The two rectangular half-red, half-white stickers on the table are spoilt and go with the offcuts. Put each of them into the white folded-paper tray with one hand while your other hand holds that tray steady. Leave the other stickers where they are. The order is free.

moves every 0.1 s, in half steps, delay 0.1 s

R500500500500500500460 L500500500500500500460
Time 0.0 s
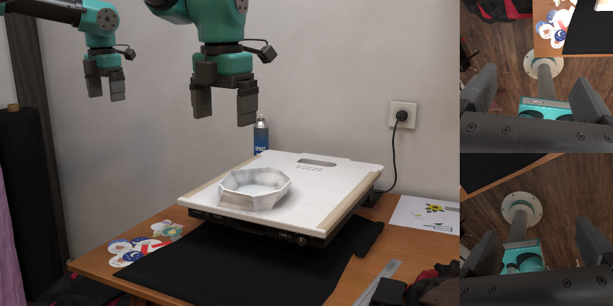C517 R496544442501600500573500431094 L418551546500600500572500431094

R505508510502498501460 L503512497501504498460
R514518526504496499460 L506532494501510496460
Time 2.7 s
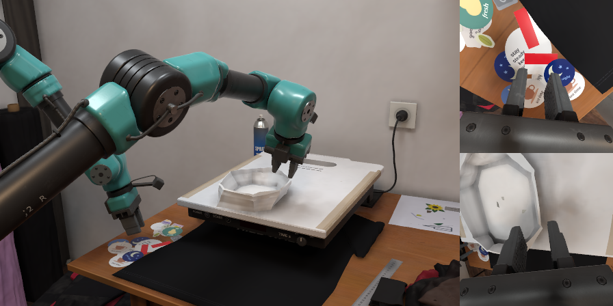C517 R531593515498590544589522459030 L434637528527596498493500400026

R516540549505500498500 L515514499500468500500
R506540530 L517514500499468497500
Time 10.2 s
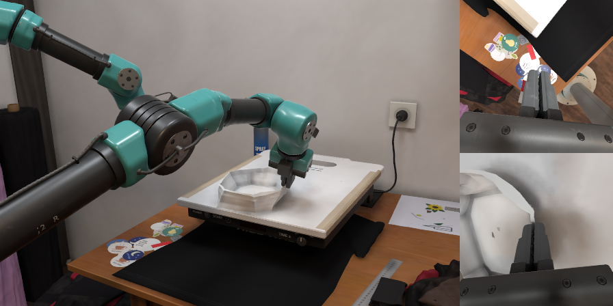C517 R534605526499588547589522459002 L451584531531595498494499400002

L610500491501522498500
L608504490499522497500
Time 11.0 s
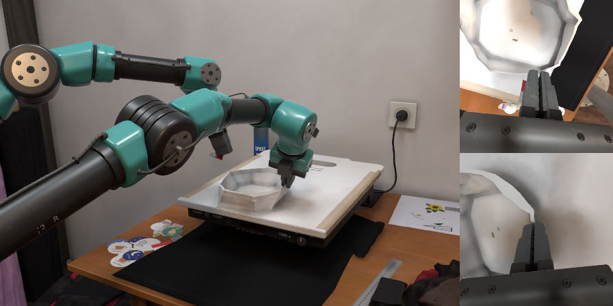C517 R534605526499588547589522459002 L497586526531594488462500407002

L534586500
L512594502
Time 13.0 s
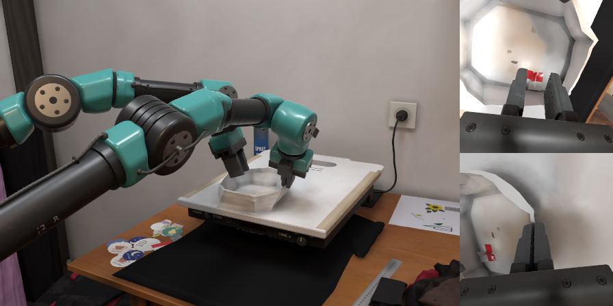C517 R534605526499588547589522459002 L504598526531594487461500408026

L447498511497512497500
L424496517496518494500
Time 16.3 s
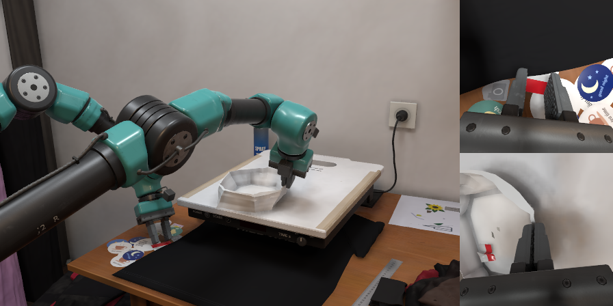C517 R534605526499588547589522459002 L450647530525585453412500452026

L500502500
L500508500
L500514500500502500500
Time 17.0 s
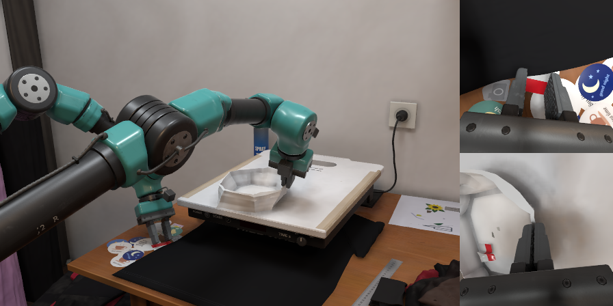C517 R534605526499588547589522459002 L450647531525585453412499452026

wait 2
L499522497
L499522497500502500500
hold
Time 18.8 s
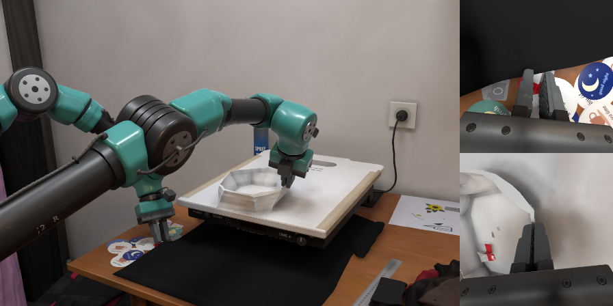C517 R534605526499588547589522459002 L450647531523585453412498453012

hold
hold
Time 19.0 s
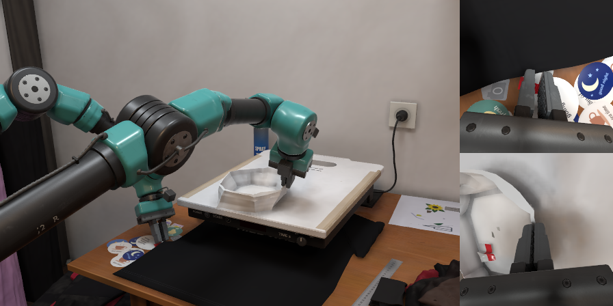C517 R534605526499588547589522459002 L450647531524585453412498453008

L501524496
hold
hold
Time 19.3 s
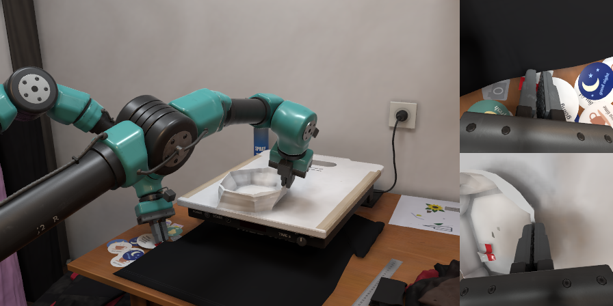C517 R534605526499588547589522459002 L450647531524585453412499453006

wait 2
L498500499
hold
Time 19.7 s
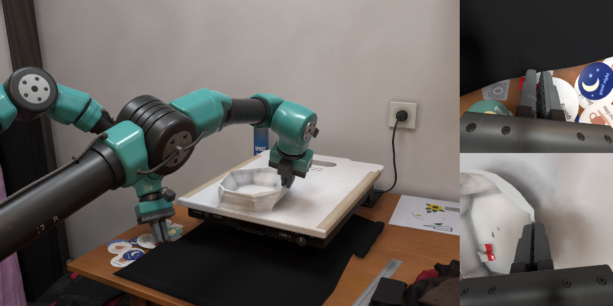C517 R534605526499588547589522459002 L450647531524585453412498453005

L497496503500502500497
L493486508
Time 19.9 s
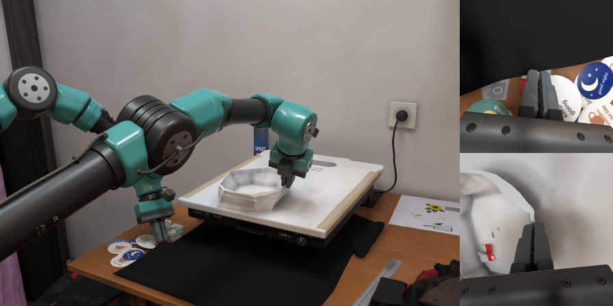C517 R534605526499588547589522459002 L449647531524585453412498453003

L488472515
L485462518
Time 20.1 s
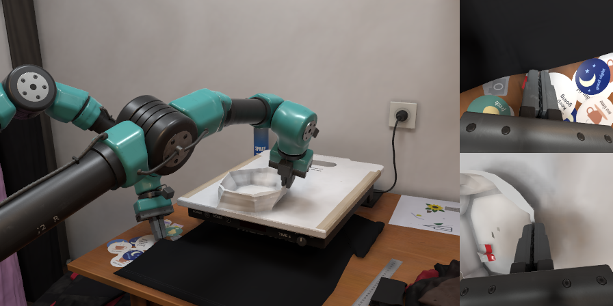C517 R534605526499588547589522459002 L448645532523585453412498453002

L485464518
L488470515500500500507
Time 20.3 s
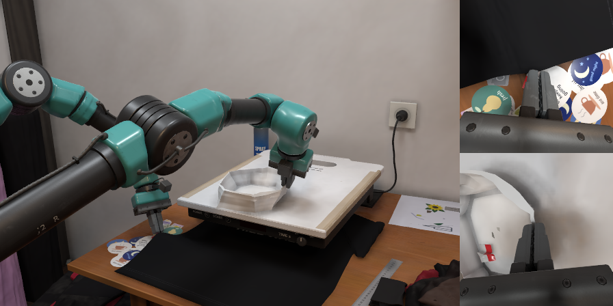C517 R534605526499588547589522459002 L447640534523585453412498453002

L493484508
hold
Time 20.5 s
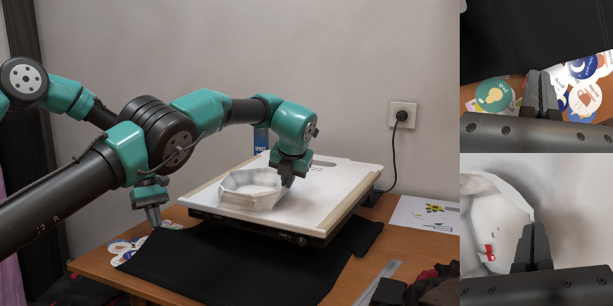C517 R534605526499588547589522459002 L446638536523585453412498453002

L500498500
hold
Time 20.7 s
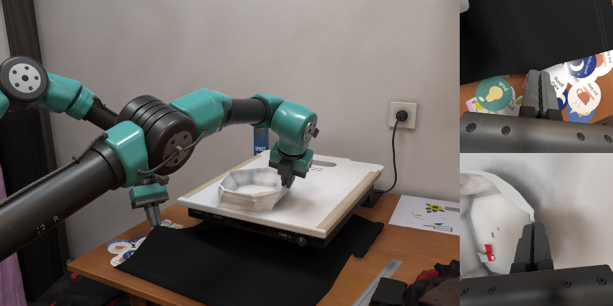C517 R534605526499588547589522459002 L445638536523585453412498453002

hold
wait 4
L501514498
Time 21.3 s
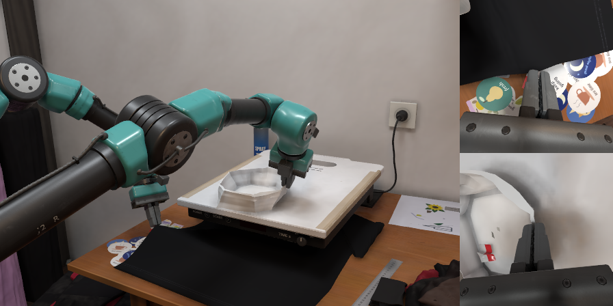C517 R534605526499588547589522459002 L445637536523585453412498453002

L503530499
L503538497
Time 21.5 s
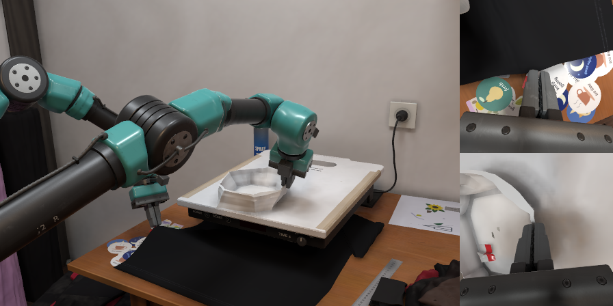C517 R534605526499588547589522459002 L446638535523585453412498453002

L502536494
L501528496
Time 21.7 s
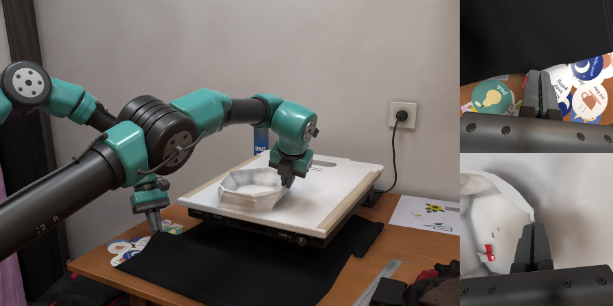C517 R534605526499588547589522459002 L446643535523585453412498453002

L501518498501500498510
hold
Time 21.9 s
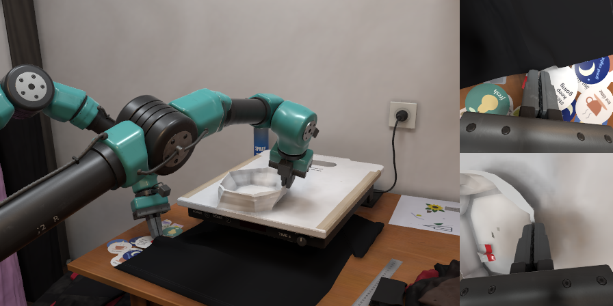C517 R534605526499588547589522459002 L446646535523585453412498453002

hold
hold
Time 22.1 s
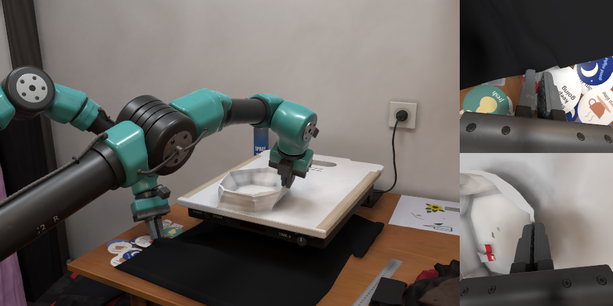C517 R534605526499588547589522459002 L446647535524585453412499453012

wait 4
L497500503
L495500509
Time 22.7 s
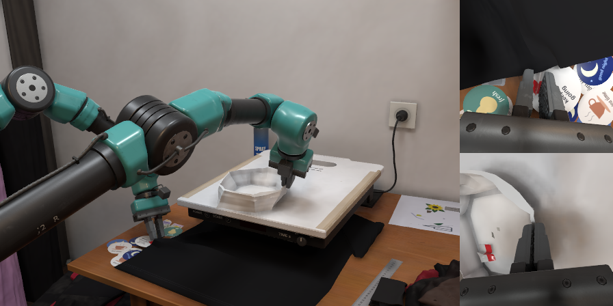C517 R534605526499588547589522459002 L446647535524585453412499453012

L495498509
L496498505
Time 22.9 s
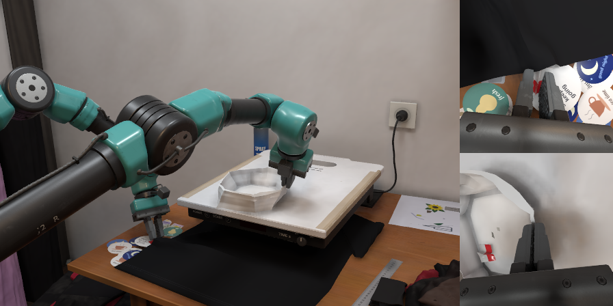C517 R534605526499588547589522459002 L445647535524585453412499453012

L497500503
hold
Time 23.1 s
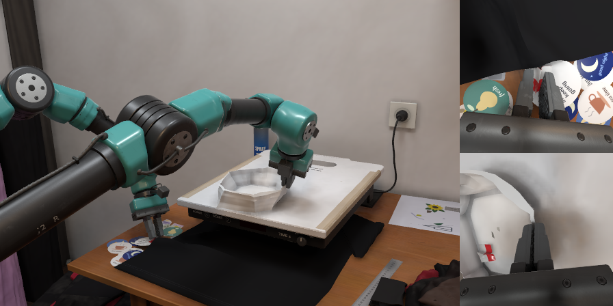C517 R534605526499588547589522459002 L445646536524585453412499453012

L500500500500500500495
hold
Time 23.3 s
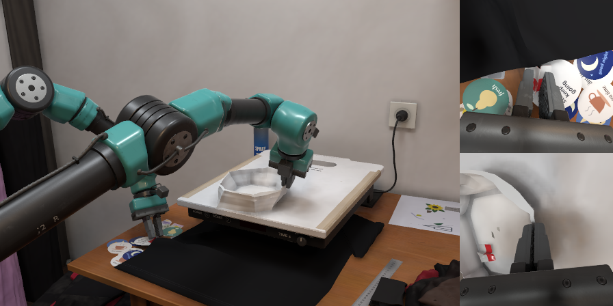C517 R534605526499588547589522459002 L445647536524585453412499453012

hold
hold
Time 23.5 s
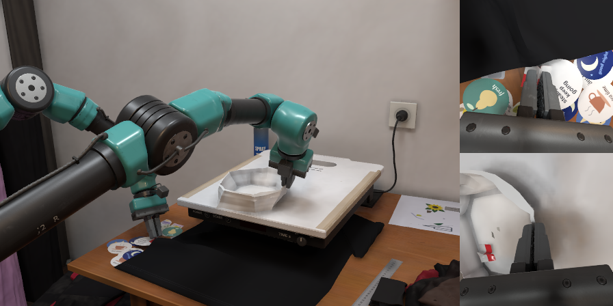C517 R534605526499588547589522459002 L445647536524585453412499453004

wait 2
L500500500500500500497
hold
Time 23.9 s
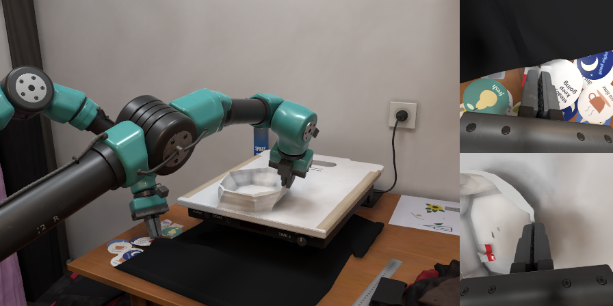C517 R534605526499588547589522459002 L445646536524585453412499453004

hold
hold
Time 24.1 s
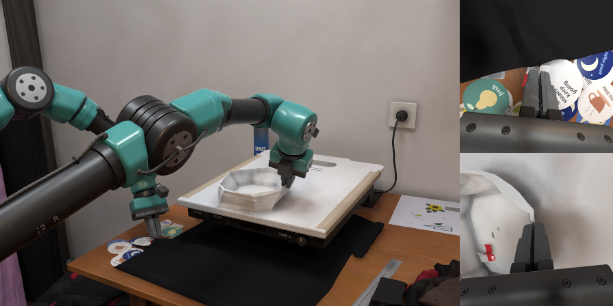C517 R534605526499588547589522459002 L445646536524585453412499453002

hold
L500500500500500500507
L499496502
L499488504
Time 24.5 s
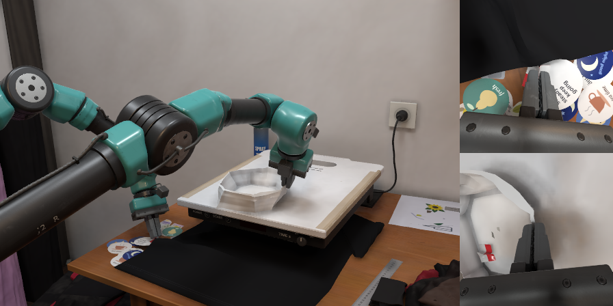C517 R534605526499588547589522459002 L445646536524585453412499453002

L498478506
L495470509
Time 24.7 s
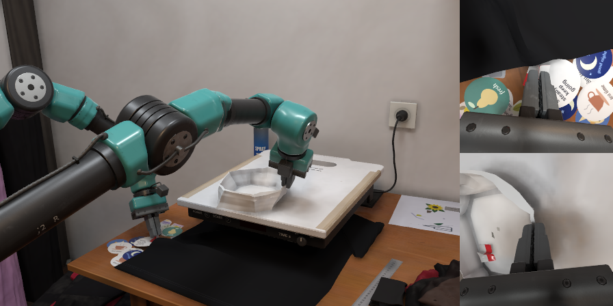C517 R534605526499588547589522459002 L445645537524585453412499453002

L494466511
L495470509
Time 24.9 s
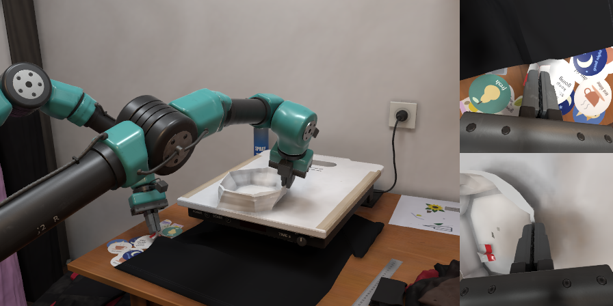C517 R534605526499588547589522459002 L444642538524585453412499453002

L498478506
hold
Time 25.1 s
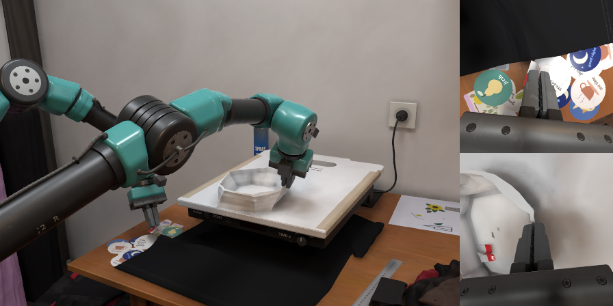C517 R534605526499588547589522459002 L444639538524585453412499453002

hold
hold
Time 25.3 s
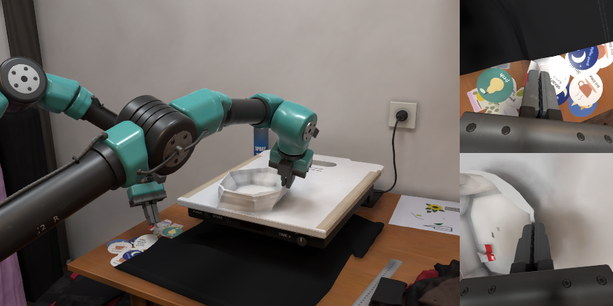C517 R534605526499588547589522459002 L444637539524585453412499453002

hold
hold
L500472500501494503500
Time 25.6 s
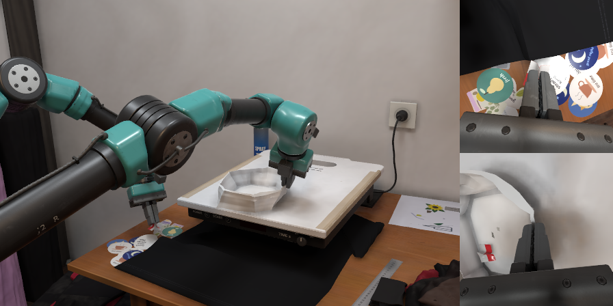C517 R534605526499588547589522459002 L444637539524585453412499453002

L499440502501488503500
L501412503503484503500
